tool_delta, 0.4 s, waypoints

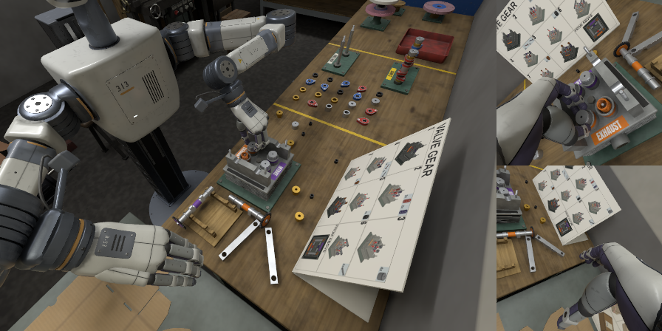R -170 405 112, 0 100 0, 100 0 6, 96, tips 15 -12 123, 21 106 124, 4 106 125, -13 107 122, -28 104 102. L -20 543 484, 0 100 0, -80 0 61, 21, tips 14 -28 125, 24 -65 126, 7 -65 125, -10 -42 57, -22 -41 52. Camera 657, -5 80 60, 100 6 0

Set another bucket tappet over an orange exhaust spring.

R500500500t500500500i500500500r500500500l500500500 L500500500500500500513t501506500i500494500m500494500r500501504l500501504
